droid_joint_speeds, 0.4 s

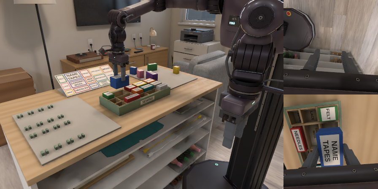R joints 93 51 -109 80 -74 5 -83, 534 -338 137, 0 0 -100, 39 -92 0, 54. L joints 105 69 -116 120 -77 -1 74, 389 299 167, 0 0 -100, 91 41 0, 51. Torso joints 771. Base. Camera 737 601 467, -30 -86 -41, -94 33 0

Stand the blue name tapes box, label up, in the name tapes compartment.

[0.01, -0.10, -0.12, -0.08, 0.11, 0.06, -0.01, 0.54, 0.02, 0.00, -0.02, 0.00, 0.00, 0.01, 0.00, 0.54, -0.003, 0.000, 0.000, 0.000]
